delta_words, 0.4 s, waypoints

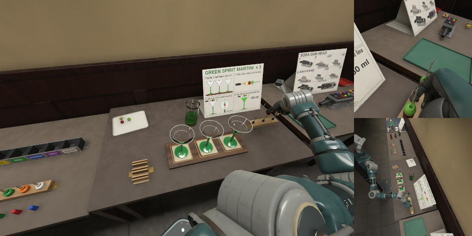R 531 477 522, -16 91 39, 93 1 38, 17, tips 15 25 124, 15 69 125, 6 43 73, -10 41 64, -22 40 58. Base. Head -38 46. Camera 1418, 0 72 70, 100 0 0

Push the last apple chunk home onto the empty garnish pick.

R up 8 tipaway 0t500500500i501500500m500500502r500500503l500499502 B500500500 E501500
